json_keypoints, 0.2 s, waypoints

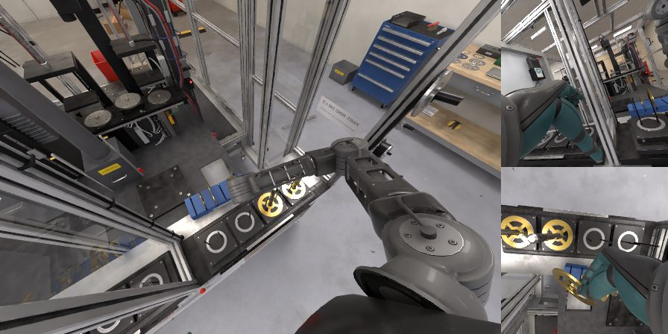R 467 -253 324, 67 -54 -51, -37 36 -86, 0, tips 16 39 124, 17 53 124, 6 53 125, -12 49 120. L 174 183 279, 65 -17 -74, -76 -20 -62, 96, tips 15 12 123, 21 -106 124, 4 -106 125, -13 -107 122. Base. Camera 210 -48 986, 38 -37 -85, -70 -72 0
{"right": {"points": [387.0, -188.2, 385.5, 470.8, -256.6, 332.6, 463.4, -249.5, 315.4], "thumb": [16.1, 38.6, 124.1], "index": [17.5, 53.1, 124.3], "middle": [5.6, 52.5, 125.2], "ring": [-12.3, 49.0, 120.0]}, "left": {"points": [95.8, 203.1, 367.9, 130.2, 171.6, 243.0, 218.0, 194.5, 315.3], "thumb": [15.0, 12.0, 123.1], "index": [21.1, -105.7, 124.2], "middle": [4.0, -106.2, 125.3], "ring": [-12.6, -106.9, 121.5]}, "base": [0.0, 0.0, 0.000]}

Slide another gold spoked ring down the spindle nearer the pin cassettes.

{"right": {"points": [331.5, -211.0, 373.1, 430.9, -271.7, 342.5, 425.3, -268.1, 323.7], "thumb": [17.8, 68.3, 109.8], "index": [19.9, 35.9, 116.5], "middle": [5.2, 41.9, 119.6], "ring": [-12.2, 48.9, 120.0]}, "left": {"points": [95.9, 202.8, 367.8, 130.5, 171.3, 243.0, 218.1, 194.3, 315.4], "index": [21.1, -105.6, 124.2]}, "base": [0.0, 0.1, 0.000]}
